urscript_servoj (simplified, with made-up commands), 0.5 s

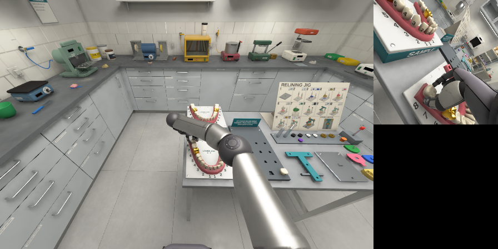R joints 95 0 68 52 -101 -99 129, 591 -28 32, 0 0 -100, 20 -98 0, 19, tips 13 18 105, 12 60 106, 6 38 52, -8 36 47. Torso joints 763. Base. Camera 135 1 566, 74 1 -67, 2 -100 0
servoj([1.6563, -0.0035, 1.1797, 0.9044, -1.7609, -1.7282, 2.2459])
rq_move(196)
set_thumb([0.013, 0.018, 0.105])
set_index([0.012, 0.060, 0.106])
set_middle([0.006, 0.038, 0.052])
set_ring([-0.008, 0.036, 0.047])
set_torso([0.763])
set_base([0.000, 0.000, 0.0000])

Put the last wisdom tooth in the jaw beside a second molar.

servoj([1.7804, 0.1972, 1.1715, 1.2276, -1.7617, -1.7086, 2.2300])
rq_move(153)
set_thumb([0.013, 0.008, 0.105])
set_index([0.012, 0.071, 0.106])
set_middle([0.006, 0.037, 0.062])
set_ring([-0.008, 0.034, 0.054])
